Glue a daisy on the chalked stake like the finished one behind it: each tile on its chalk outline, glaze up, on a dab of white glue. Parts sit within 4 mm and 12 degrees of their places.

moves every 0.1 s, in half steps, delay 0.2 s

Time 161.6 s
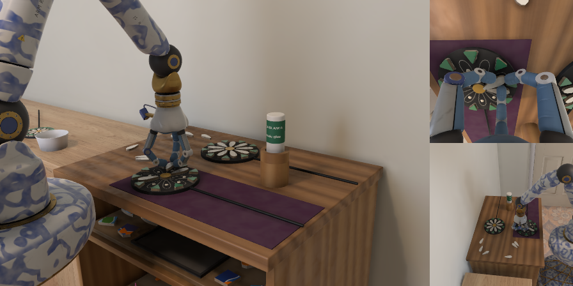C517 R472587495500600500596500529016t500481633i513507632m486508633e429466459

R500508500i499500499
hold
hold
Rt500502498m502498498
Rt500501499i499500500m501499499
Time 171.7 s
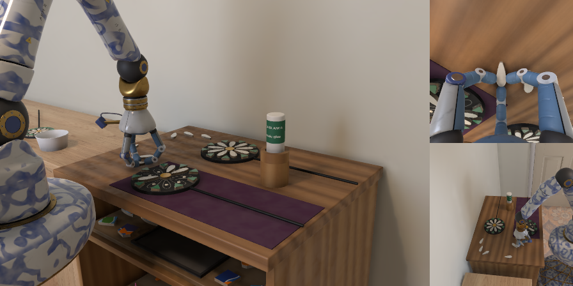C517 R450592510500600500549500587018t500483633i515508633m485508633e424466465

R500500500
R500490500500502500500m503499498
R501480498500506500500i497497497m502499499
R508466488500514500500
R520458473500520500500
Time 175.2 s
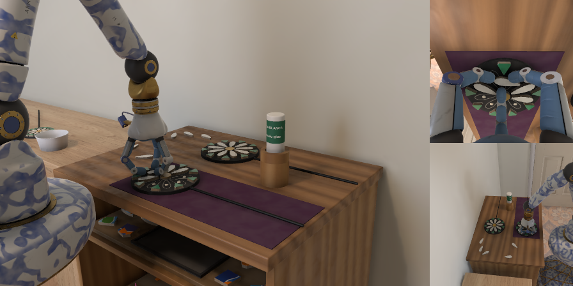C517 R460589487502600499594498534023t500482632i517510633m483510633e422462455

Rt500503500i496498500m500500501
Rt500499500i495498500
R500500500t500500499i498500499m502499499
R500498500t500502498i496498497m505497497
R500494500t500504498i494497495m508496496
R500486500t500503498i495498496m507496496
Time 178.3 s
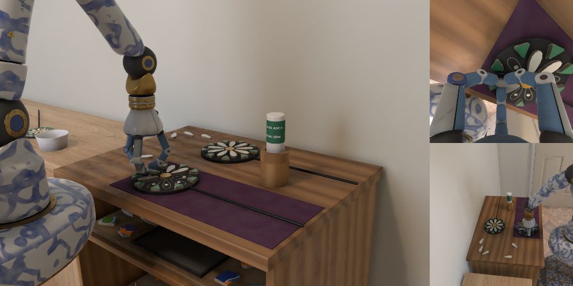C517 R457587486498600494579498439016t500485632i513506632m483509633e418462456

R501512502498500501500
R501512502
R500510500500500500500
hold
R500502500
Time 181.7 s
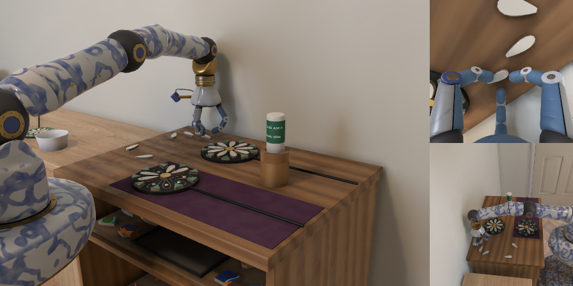C517 R491590566500600499547501588030t500477633i520512633m479511633e449520498

R500500500
hold
R500500500
R493500502502498501500
R487504502502496501500
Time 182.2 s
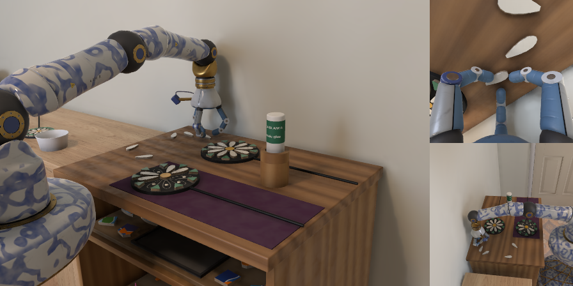C517 R491591566500600499547501588030t500477633i520512633m479511633e449520497

R489508501
R496508501500498500500
hold
hold
Rt500504500i498499500m503499500
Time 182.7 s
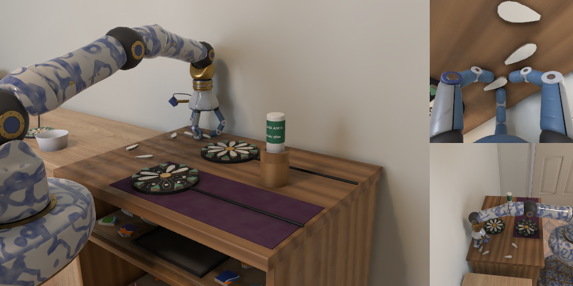C517 R489592566500600500544500590030t500477633i520512633m479511633e448518497

Rt500506500i496498500m505498500
Ri496498500
Rt500504500i496497500m505497500
Rt500504500i496497500m505497500
Rt500499500i496497500m501500500
Rt500500498i498499498m503498497
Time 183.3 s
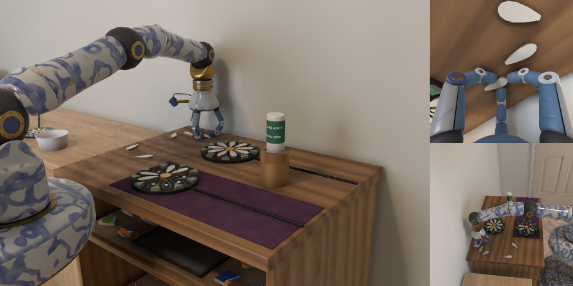C517 R489592566500600500544500590018t500483633i515509633m485509634e448518497

Rt500503497i496498497m505497496
Rt500504497i496498497
hold
Rm505496497
hold
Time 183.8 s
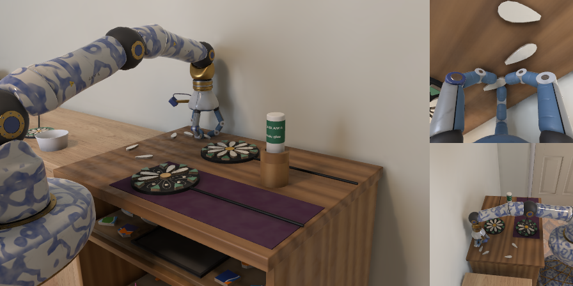C517 R489592566500600500544500590017t500483632i514508632m486509633e448518497

hold
R500492500m505495496
R499480498t500505497
R496466486
R490458470500502500500i496498497m505494496
R479462442
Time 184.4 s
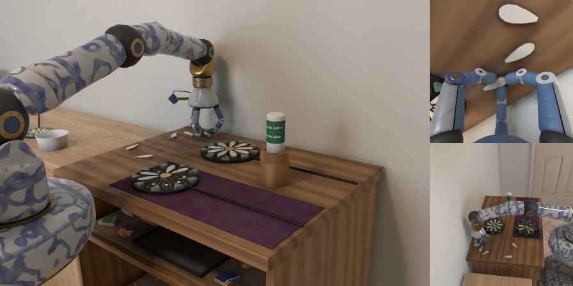C517 R489588565500600500544500590017t500483633i514508632m485509633e447513496

R468472416500502500500m506494495
R463484404500504500500t500506497
R462496401
R464500402498502501500
R464500402498502501500
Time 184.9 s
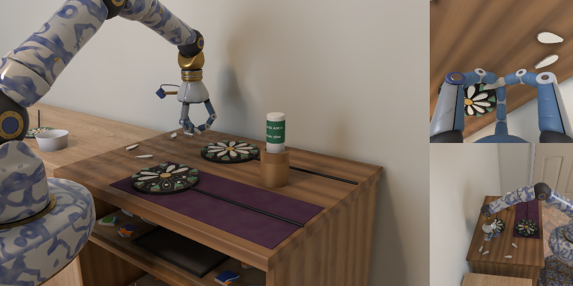C517 R481582544501600501546499589017t500483633i513507631m485509633e441485481

R462500401498504501500
R462500401t500506496m506493494
R463500404498502501500
R463500404499502502500
R463502404499504502500
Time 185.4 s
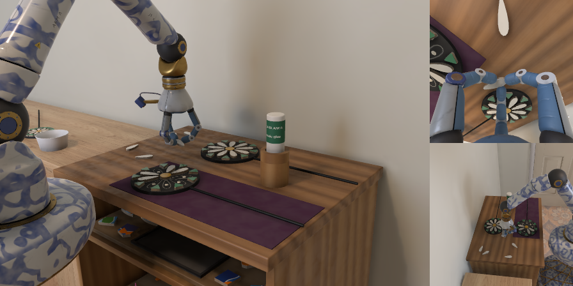C517 R471582517501600501548499587017t500483633i513507631m485509633e432469464

R465506406i497498499
R472514423
R479518444498502501500
R488520469
R495516488
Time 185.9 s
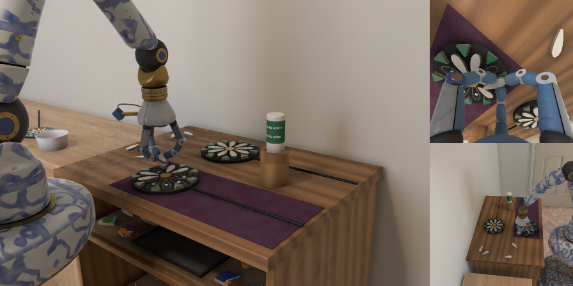C517 R463585494500600501550499586017t500483633i513507631m485508633e426462452

R499510498
hold
Ri498498499m506492494
hold
hold
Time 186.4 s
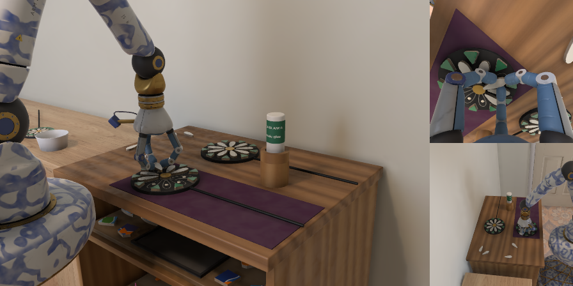C517 R463587493500600501551499586017t500483633i513507631m485508633e427463453

R499504502498496499500
R499508502498492499500
R499510502
R500508500500498500500
hold
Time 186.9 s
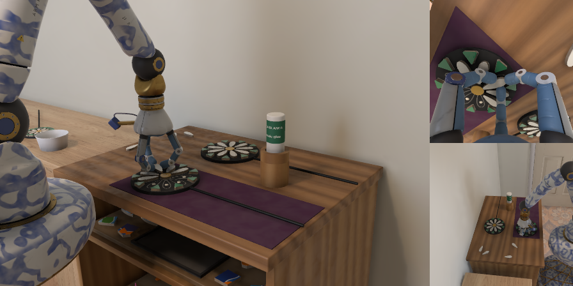C517 R462589493500600500548500588017t500482633i513507631m485508633e427463454

hold
Rt500505497i499499500m505494496
Rt500502499m502498499
R500498500t500499500i501500500m499500500
Rt500498500i501501500m499501500
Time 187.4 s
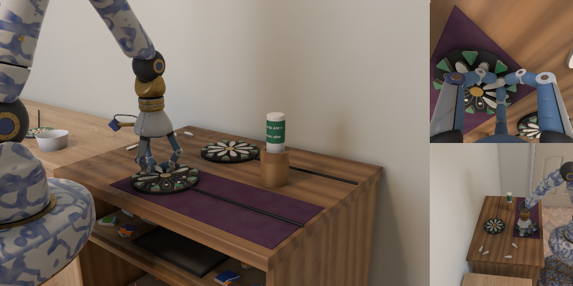C517 R462589493500600500547500588017t500482633i513507632m485508633e428463454

R500498500t500497500i502501500m498501500
Rt500497500i504502500m497502500
Ri504502500
hold
Ri501501501
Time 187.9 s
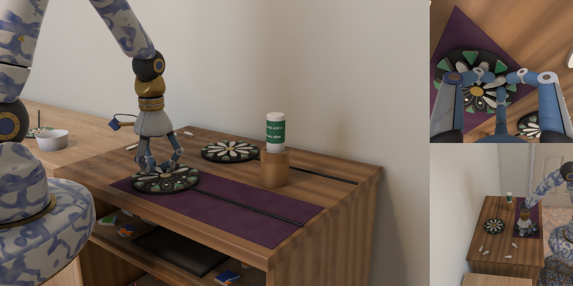C517 R462589493500600500547500588024t500479633i517509632m482510633e428463454

Rt500498500i502502501m498502500
R500494500i503502501
R499486504500498500500i502502500
R494476519500496500500i501501500
R489472538500494500500
R482480563500492500500
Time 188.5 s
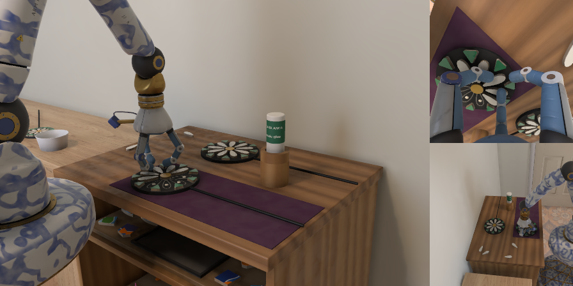C517 R462586495500600500546500589030t500477633i520512633m480512633e426463453

R477490585499492502500
R475500593499490502500
R474510588500490500500
R480522569502492499500
R487532546502494501500
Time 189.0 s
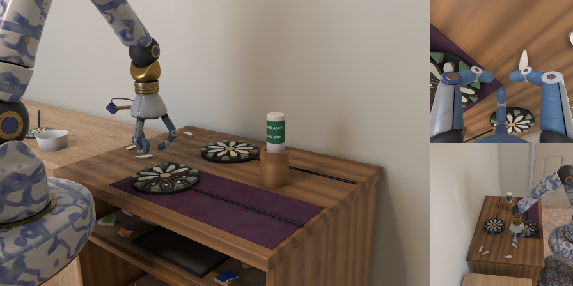C517 R455584517500600499538501592030t500477633i520512633m480512633e427467464

R493528523502496501500
R498520508
hold
R500502500500498500500
R500500500
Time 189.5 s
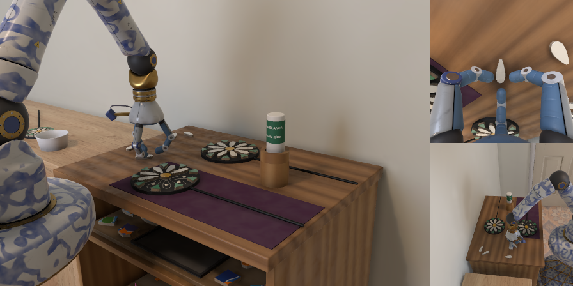C517 R453590523500600500535500594030t500477633i520512633m480512633e429471470

hold
hold
R499506498502504499500
R499514496502506499500t500503500i497498500m502499500
R499510498500504500500t500506500i496497500m504497500
Ri496497500m504497500
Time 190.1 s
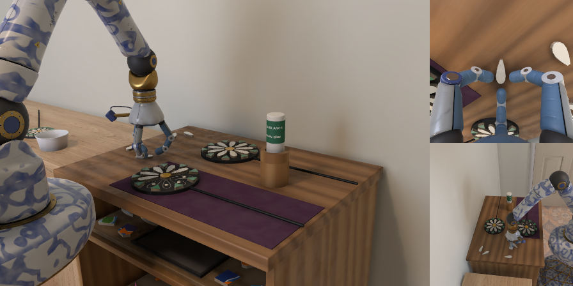C517 R453591523500600500536500593030t500477633i520512633m480512633e429471470

Rt500504500i495497500m504497500
R501500498t500504500i495498500m505498500
Ri495498500m505498500
Rt500500499i498499498m502499499
Rt500502497i495496495m504498496
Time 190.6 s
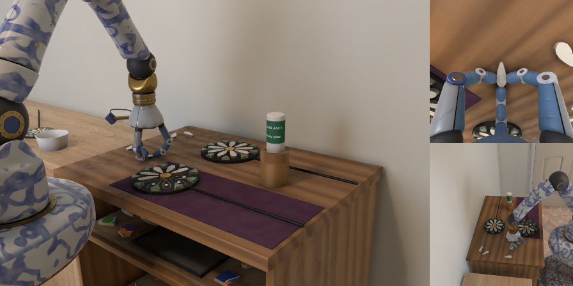C517 R453592523500600500537500593018t500483633i515509634m485509633e429471470

Rt500504496i492495494m506496495
Rt500503497i495496496m504498497
hold
Rm503498499
Rt500504498
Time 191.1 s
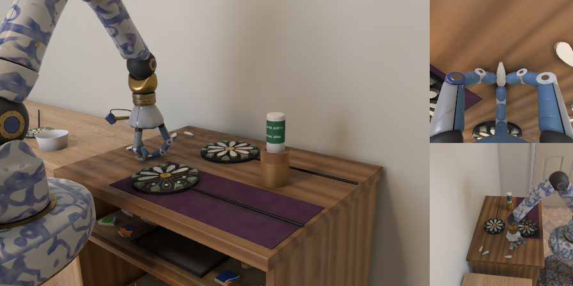C517 R453592523500600500537500593017t500482633i514508633m486508632e429471470

hold
hold
R500490500
R501480498
R508466488500502500500
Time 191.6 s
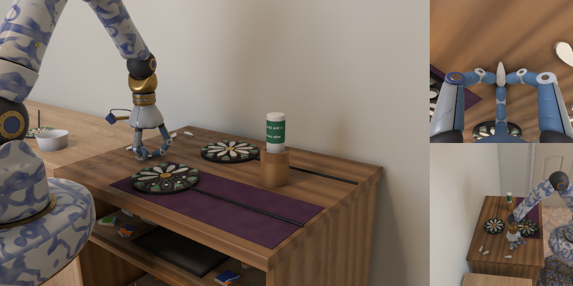C517 R453592523500600500537500593017t500482633i514508633m486508632e429471470

R517458476500504500500i496495497
R530464455500506500500
R544476436500508500500
R550486427500508500500
R551494425500508500500t500505497i495494496
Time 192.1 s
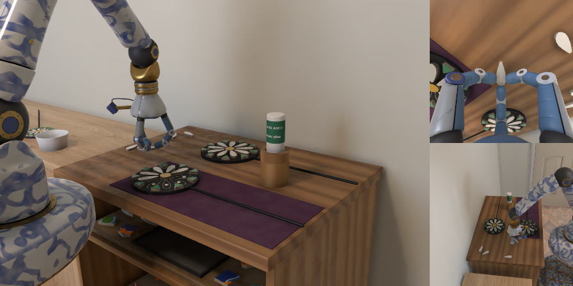C517 R458583515500600500540499591017t500482633i514508633m486507632e427466461

R548500427500508500500m503498498
R551500425498508499500
R551502425498508499500i494493495m503498497
R548506429500506500500t500506496m504497497
R541510437500506500500
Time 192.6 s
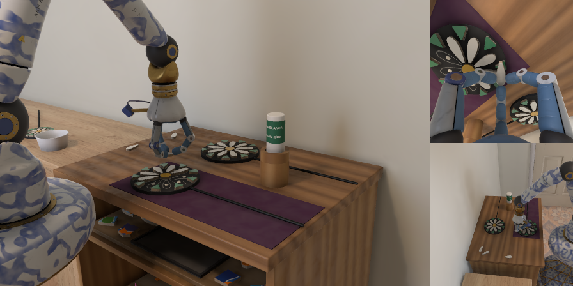C517 R473582494500600501547499588017t500482633i514508633m486507632e430463452

R534516449498506499500
R519518472
R507518490
hold
R500502500m503498498
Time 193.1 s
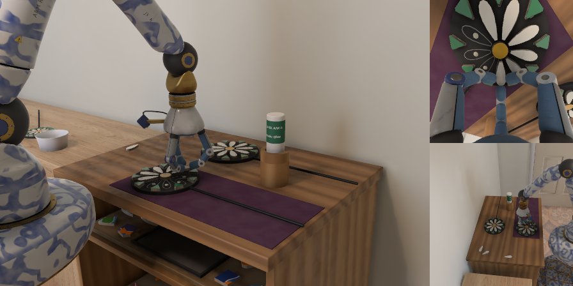C517 R482586481500600500551500586017t500482633i515508633m486507632e434465450

R500500500
hold
R502500501500502500500
R506500502
R508502502
R506508502
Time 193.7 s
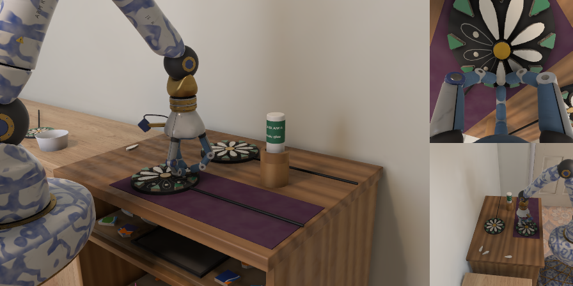C517 R482587481500600500552500586017t500482633i515508633m486507632e435465450

R502510501
R500510500
R500510500
Ri494492495m502498499
hold
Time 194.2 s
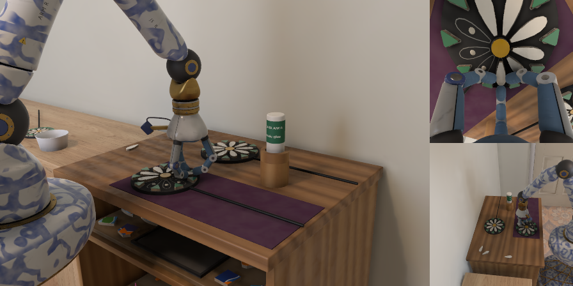C517 R483589481500600500552500586017t500482633i515508633m486507632e437466451

hold
R500500500
R500498500499502502500
R498496499
R498498499
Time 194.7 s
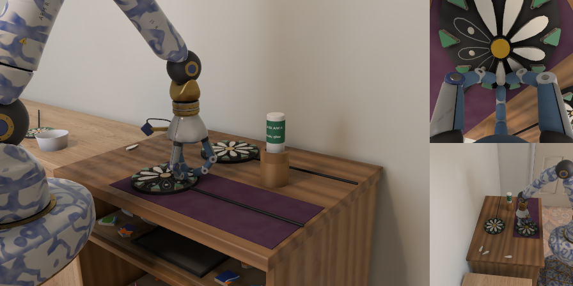C517 R483589481500600500552500585017t500482633i515508633m486507632e437466451

R498502499
R500506500
hold
hold
R500502500t500503498i497496498m501499500
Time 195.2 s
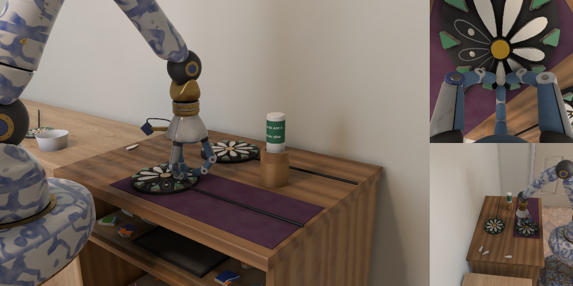C517 R483589481500600500553500585017t500482633i515508633m486507632e437466451

R500500500t500501500i499500500m500500501
Rt500499500i501501500m499501500
R500498500t500498500i502501500m498501500
Rt500497500i503501500m497502500
Rt500497500i504502500m496502500
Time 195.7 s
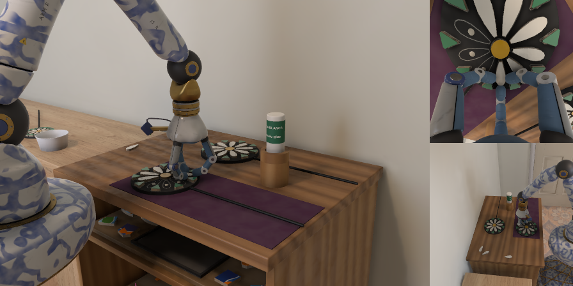C517 R483589481500600500553500585019t500481633i515508633m485507632e437466451

Rt500499500m497502500
Rm498502500
Ri501501500
Rt500498499i502502500m498502500
R500494500i503503500
R497486503t500498500i503503501
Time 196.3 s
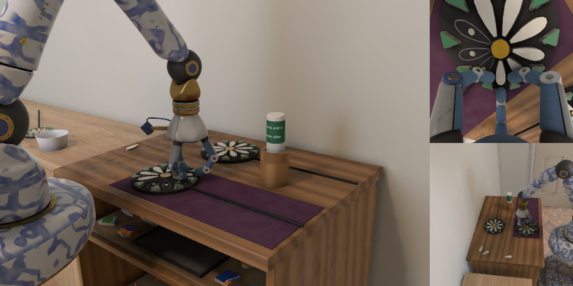C517 R483589481500600500553500585026t500478633i519510632m481510632e437466451

R487476517i501501500
R475472534500502500500
R458478557
R445488576
R434494589500502500500
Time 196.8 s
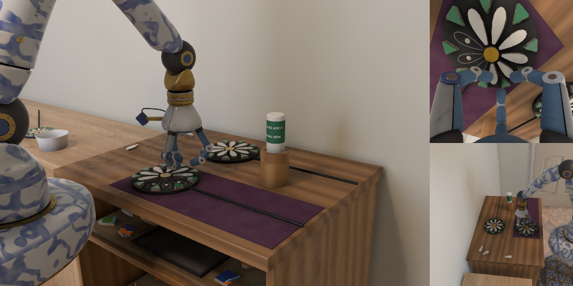C517 R477583489500600500553500585031t500476633i521512632m480511632e432464452

R431498594
R428500596
R428500596
R428500596
R430500596502502501500
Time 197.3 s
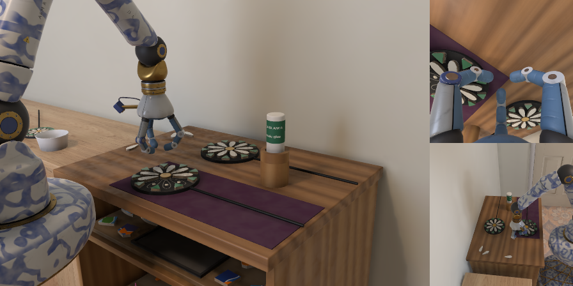C517 R458583515500600500554500584031t500476633i521512632m480511632e426466462

R436504590
R441512581
R455522560500502500500
R469528541
R483528522
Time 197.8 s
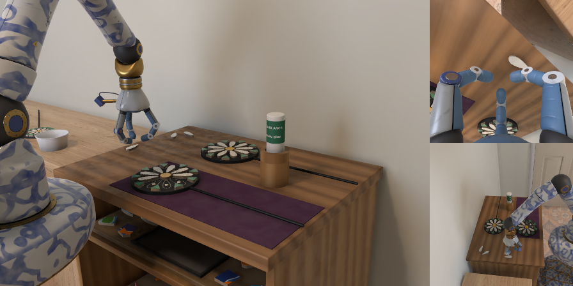C517 R440585538500600499556501583031t500476633i521512632m480511632e422472476

R496520507
R500510500
hold
hold
hold
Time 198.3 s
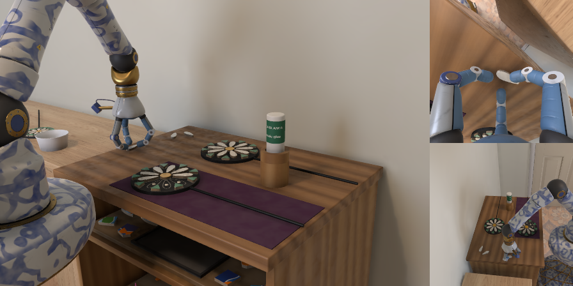C517 R438590541500600500556500583031t500476633i521512632m480511632e422475480

R493502502
R487504502
R489508501
R498512501502500501500
hold
hold
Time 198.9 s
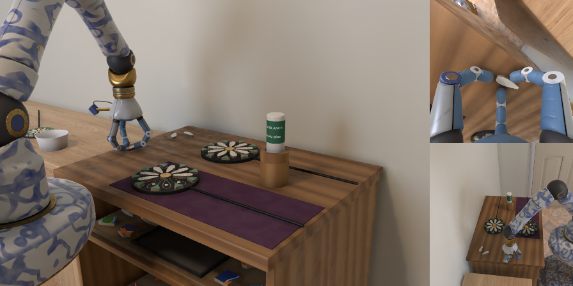C517 R436592541500600500556500583031t500476633i521512632m480511632e422476481

hold
Rt500506500i496497501m504498501
hold
R501500498i496497500m504498500
Rt500504500i495497500m505497500
R500500500i495497500m505497500
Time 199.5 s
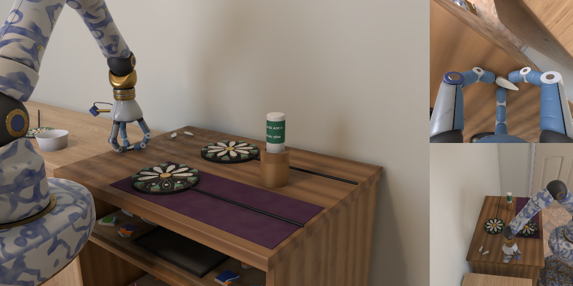C517 R436592541500600501556500583023t500481633i518510633m483510633e422476481

Rt500504500i495497500m505497500
Rt500500499i498499498m502499498
Rt500502497i495498495m505498495
Rt500504496i492496493m508496493
Ri492496495
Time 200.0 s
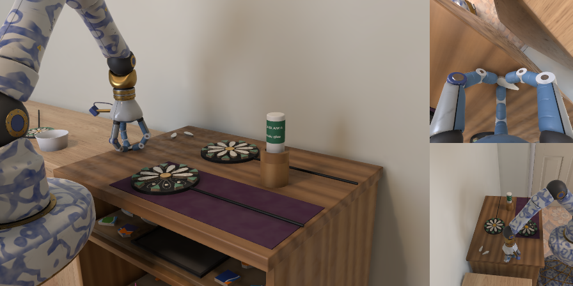C517 R436592541500600501556500583017t500483633i515508633m485508633e422476481

Rm508497495
Rt500501500i495498498m505499498
Ri495499497
hold
hold
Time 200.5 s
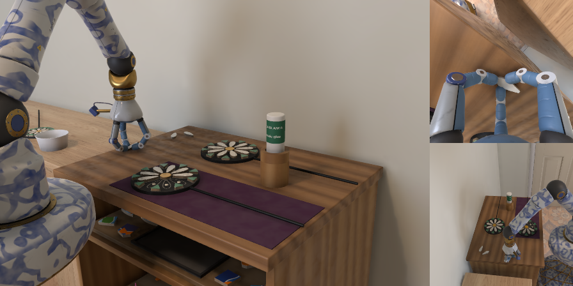C517 R436592541500600501556500583015t500484631i515507632m486507632e422476481

R500492500500498500500
R501482498500496500500
R505466489500492500500i494498496
R512458474500488500500m506499497
R523464448500482500500
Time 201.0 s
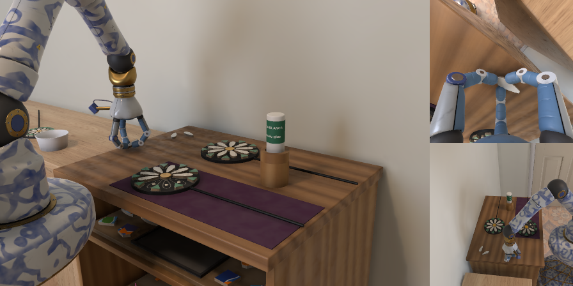C517 R437588540500600501553500585015t500484632i515508632m486507632e421474478

R534474425500476500500i493498496
R543484408500474500500t500502499
R548494399498474499500i492497496m507499497
R549500398498474499500i492497495m508498496
R547500397498474499500
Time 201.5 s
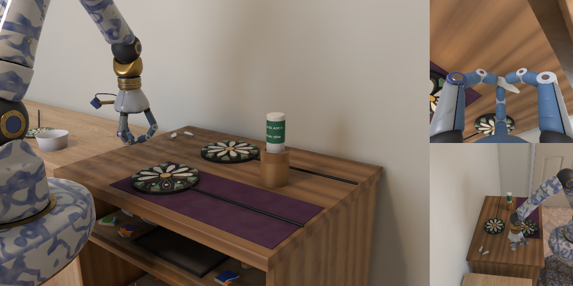C517 R447582519500600501533499594015t500484632i515508632m486507632e423465462

R547500397498474499500
R547500397498474499500m507499496
R549500398498474499500
R548500399498474499500
R544504407500474500500
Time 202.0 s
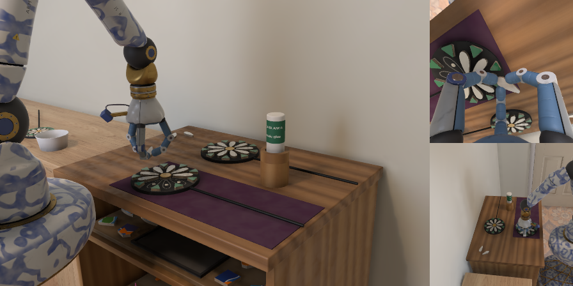C517 R461582490500600501508499600015t500484632i515507632m486507632e423460447

R540508414498474499500
R532512432498478499500
R525518451498484499500i491497495
R514520473498490499500
R505516489498494499500
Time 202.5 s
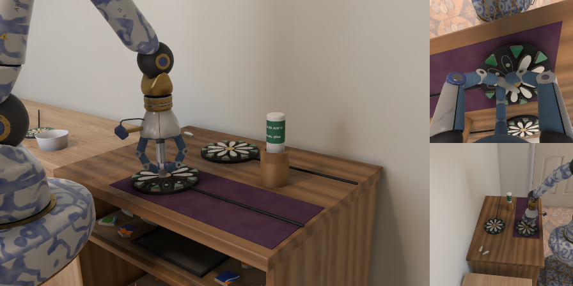C517 R471585469500600501486499599015t500484632i515507632m486507632e426460441

R501510498
hold
Ri491497494
R500498500
hold
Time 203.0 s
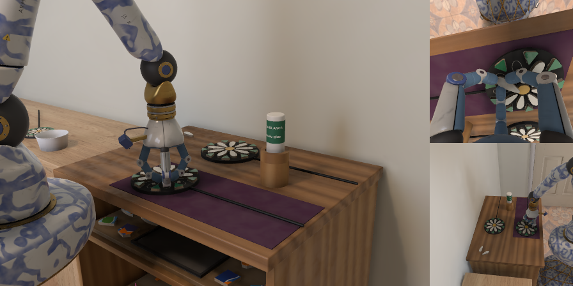C517 R471587468500600500484500599015t500484632i515507632m486507632e428461442

Rm508499496
R501504498
R501510496500498500500
R501512496
R501510498
R500508500
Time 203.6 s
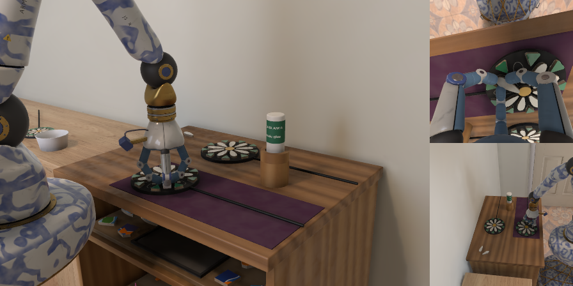C517 R472589467500600500483500599015t500484632i515507632m486507632e429461442

hold
Rm508499496
hold
hold
R500502500t500501500i495498497m504499498
R500500500t500499500i499500500m500499500
